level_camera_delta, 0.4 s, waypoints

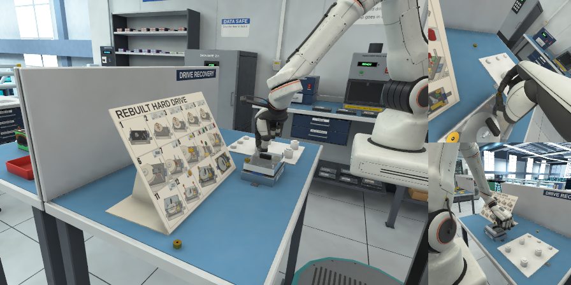R 185 314 897, -1 100 3, 3 -3 100, 1, tips 23 50 154, 27 82 157, 9 62 93, -14 58 84, -30 58 76. Base. Camera 369, 1 31 95, 100 -4 0

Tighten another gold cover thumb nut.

R499502498499600499499t504519491i503483490m500502496r499502496l500501497 B500500500
